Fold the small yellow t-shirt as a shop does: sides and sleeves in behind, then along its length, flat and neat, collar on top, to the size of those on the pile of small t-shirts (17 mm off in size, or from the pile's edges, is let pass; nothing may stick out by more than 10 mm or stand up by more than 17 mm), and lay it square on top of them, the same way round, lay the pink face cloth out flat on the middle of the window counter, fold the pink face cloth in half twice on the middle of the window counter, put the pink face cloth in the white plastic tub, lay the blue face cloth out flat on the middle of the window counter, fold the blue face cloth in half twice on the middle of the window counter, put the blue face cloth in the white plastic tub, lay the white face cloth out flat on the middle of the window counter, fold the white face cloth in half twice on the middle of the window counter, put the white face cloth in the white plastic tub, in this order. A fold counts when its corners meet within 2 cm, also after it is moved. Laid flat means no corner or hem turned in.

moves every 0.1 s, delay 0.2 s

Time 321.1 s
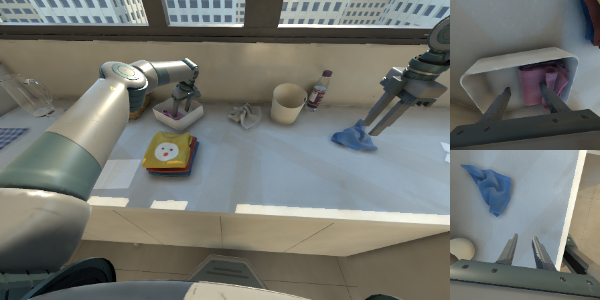C548 R626581347500600500490500401040e658540273 L440623435464592513443489419078e436543346 E506548

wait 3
L499495498502500499496
L498491497503500498490
L497489496503500498500
L497491494503500498488
L496494493
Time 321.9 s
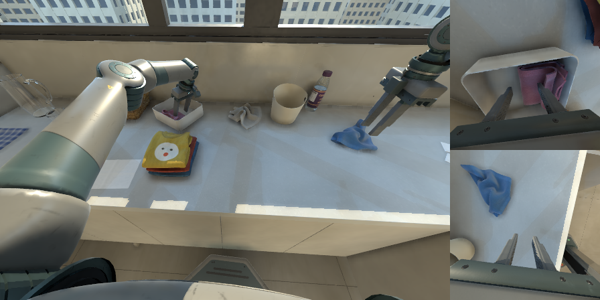C548 R626581347500600500490500401040e658540273 L440622434464592515443491418068e433542346 E506548

L495497492500500500487
L493498491
L493499490498500501488
L493499490498500501500
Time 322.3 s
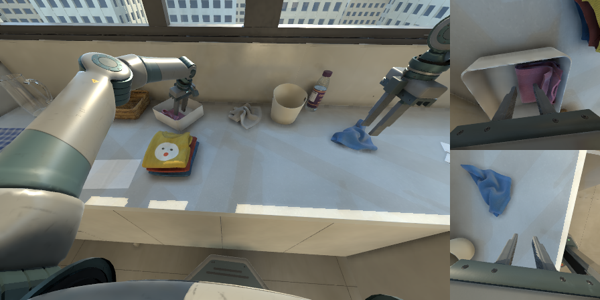C548 R626581347500600500490500401040e659540273 L439620433465592517443494418043e428538345 E506548

L494499491497500501496
L494500492497500502500
L495501493496499502496
L496503494495500503500
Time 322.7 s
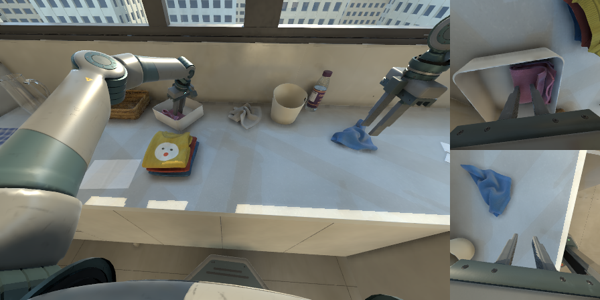C548 R626581347500600500490500401040e659540273 L437620430464592515443491418028e426537344 E506548

L497503495495500503500
L498504496495500503500
L499504498497500503497
L499506498498500502500
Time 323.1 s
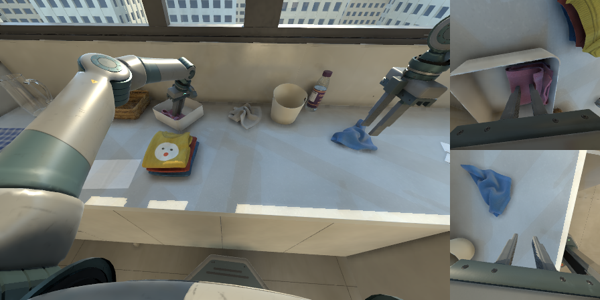C548 R626581347500600500490500401040e659540273 L436621429461592510443485419024e428539345 E506548

L499507498498500502500
hold
hold
L499501498
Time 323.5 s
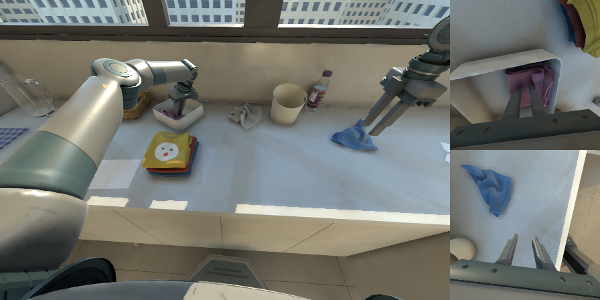C548 R626581347500600500490500401040e658540273 L435622428459591507444480420021e432542346 E506548

L499501498500500500503
L499501498500500500503
hold
L499501498500500499497
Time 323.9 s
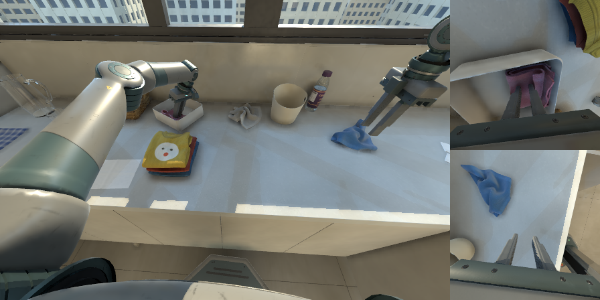C548 R626581347500600500490500401040e658540273 L435623429458591506444480419023e434543346 E506548

hold
hold
L499501498500500500500
hold
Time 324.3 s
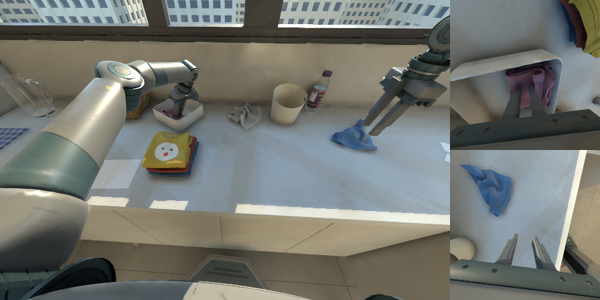C548 R626581347500600500490500401040e658540273 L435623428459591506444480419020e433543346 E506548

hold
L500500499501500499511
L501500501503500498519
L501500502
L501501503503500498509
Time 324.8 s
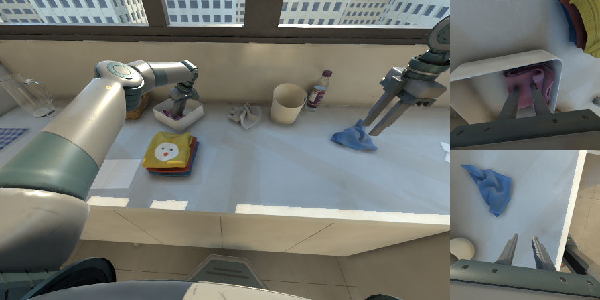C548 R626581347500600500490500401040e658540273 L436623429459591506444480419039e433543346 E506548

L501500503502500498500
L502500503502500498509
L502500503
L502501503502501499509
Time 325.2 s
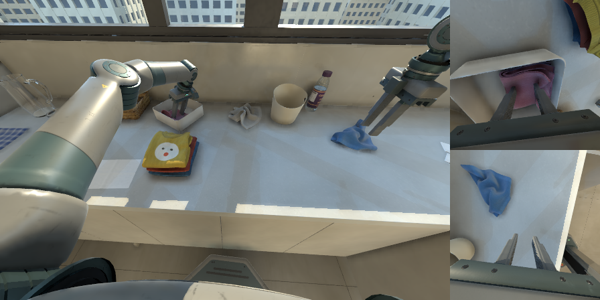C548 R626581347500600500490500401040e658540273 L436623430461592509444484419056e432542346 E506548

L502501503
L501500502
L501500501
hold
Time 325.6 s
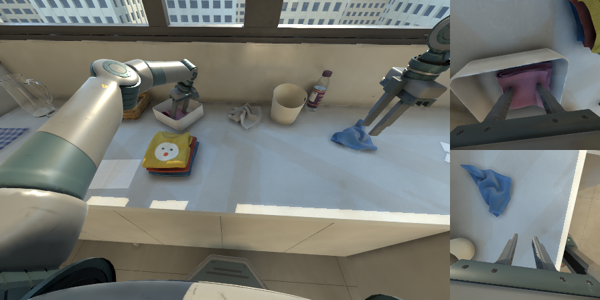C548 R626581347500600500490500401040e658540273 L437623431462592511443486419065e432542346 E506548

hold
hold
L499500500500500500510
L500499501499500500519
L501499501
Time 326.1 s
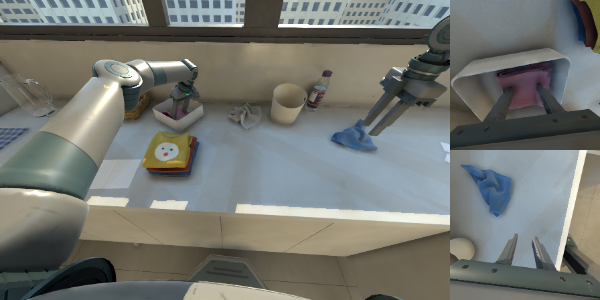C548 R626581347500600500490500401040e658540273 L438622432462592511443487419065e432542346 E506548

L501500501499500501509
L501500501499500501500
L501498501
L500490500
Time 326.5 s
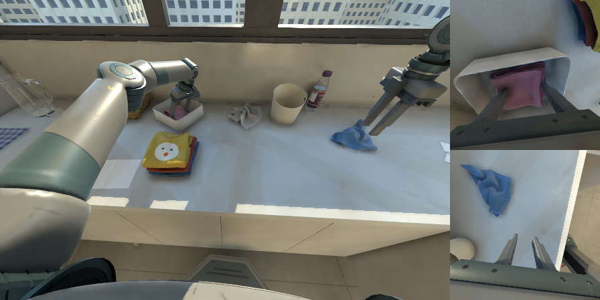C548 R626581347500600500490500401040e658540273 L438622433462592511443486419093e435543346 E506548

L499481499499500500500
L499474498499500497500
L499471497500499493500
L498471493500499489500
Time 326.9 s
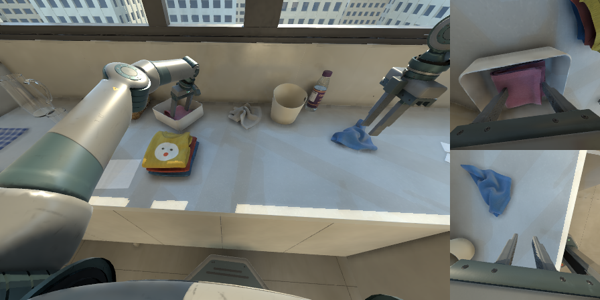C548 R626581347500600500490500401040e658540273 L439620433461592510444485419093e437543346 E506548

L497472491500499486497e474478496
L497477488499499485500e470481493
L498481486499499485500
L498487485499499487500
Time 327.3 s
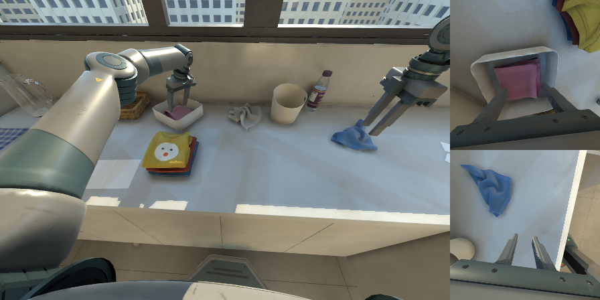C548 R626581347500600500490500401040e658540273 L439610432471595509443490419090e430537345 E506548

L498492486499499490500
L498495490500500493500
hold
hold
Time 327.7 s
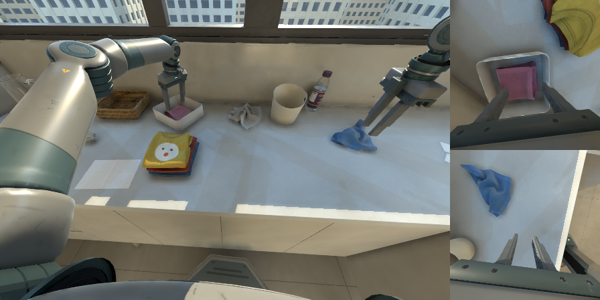C548 R626582347500600500490500401040e659540273 L438606428485599508443498418090e419531342 E506548

hold
hold
hold
hold
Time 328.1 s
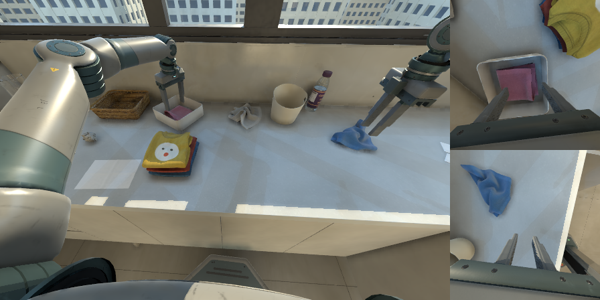C548 R626582347500600500490500401040e659540273 L438605427489599508443500418090e415531341 E506548

L499500498
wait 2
L499500498499503500497
L499499497499507501493
L500499496499511501500
L500499495499513501496
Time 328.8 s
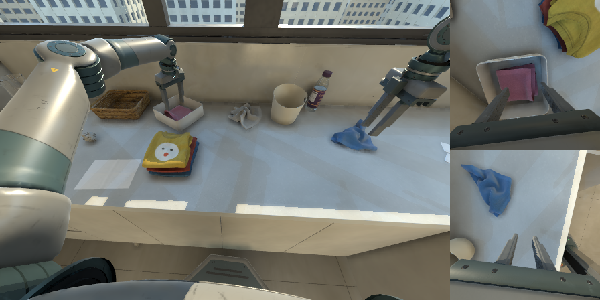C548 R626582347500600500490500401040e659540273 L438605427489599508441499419083e416531341 E506548

L500499495498514501500
L500499495498516501495
L500499495498517501500
L500499494498519501494
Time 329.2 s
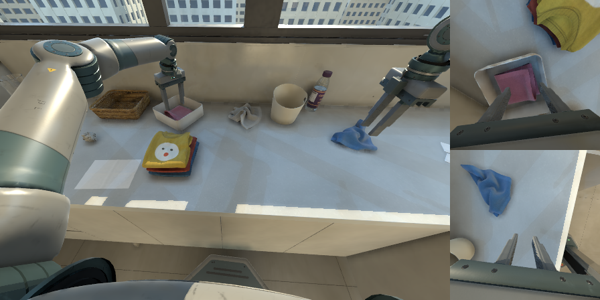C548 R626582347500600500490500401040e659540273 L438605426488599508430497429074e414531341 E506548

L500499494498520501500
L500499494498521502494
L500500494498521502500e501500501
L500500494497522502493e502499500
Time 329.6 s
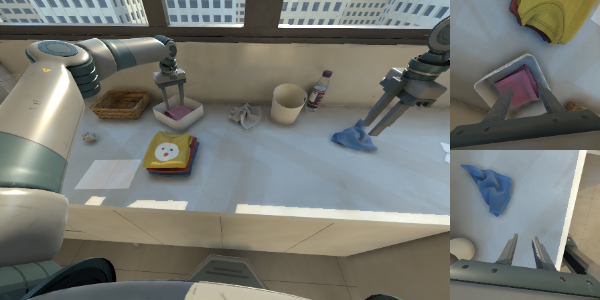C548 R626582347500600500490500401040e659540273 L439605424488599508416495446061e412531340 E506548

L500499494497523501500
L500499494497523501495
L500499495497524502500
L499499495497524502500
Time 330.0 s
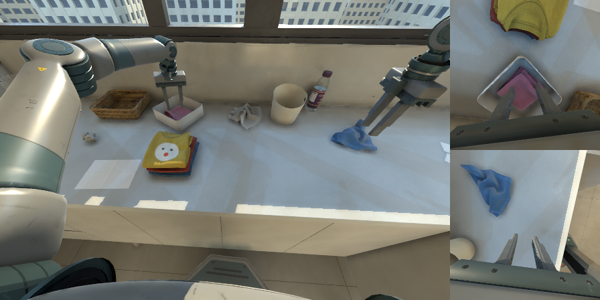C548 R626582347500600500490500401040e659540273 L439605423488599508405491470050e411530340 E506548

L499500495497524503500
L499500495498523503497
L500502496498523503500
L499502496498523503500e501501500
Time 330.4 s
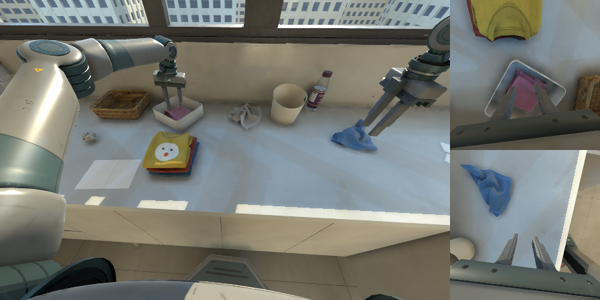C548 R626582347500600500490500401040e659540273 L439605422488599508401488498047e410530339 E506548

L500504496498523503500e502501501
L499505496498522503497
L499506496498521503500
L499508496498519503500
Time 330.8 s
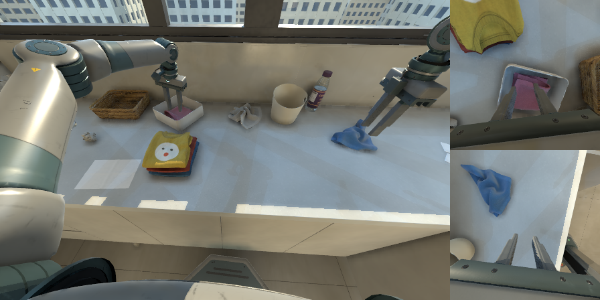C548 R626582347500600500490500401040e659540273 L439607421486599509405484525044e408530339 E506548

L499508497498518502500
L500509497498517502500
L500513497499513502500
L500517497499509501500
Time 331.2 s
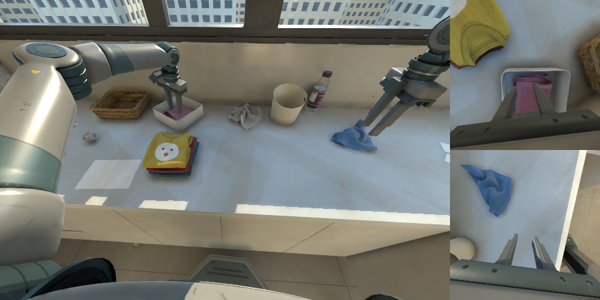C548 R626582347500600500490500401040e659540273 L439609420485598510413482547044e407531339 E506548

L500525497500505501500
L501529498e505516504
L501524498e505512503
hold
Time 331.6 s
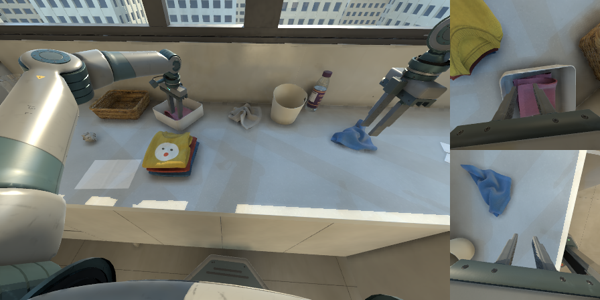C548 R626582347500600500490500401040e659540273 L439616419485598510419481556044e407534339 E506548

hold
hold
hold
hold
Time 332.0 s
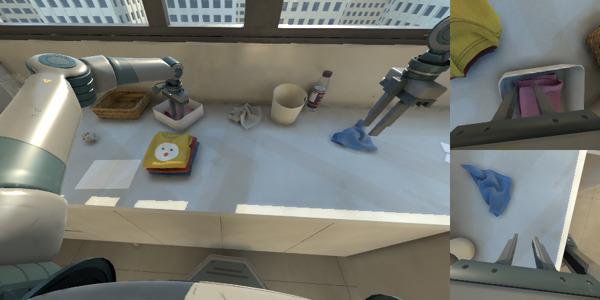C548 R626582347500600500490500401040e659540273 L440621419484598511419481556044e407537340 E506548

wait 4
L500502499
L501505499500500500497
L501509499
L501511499
L501511499
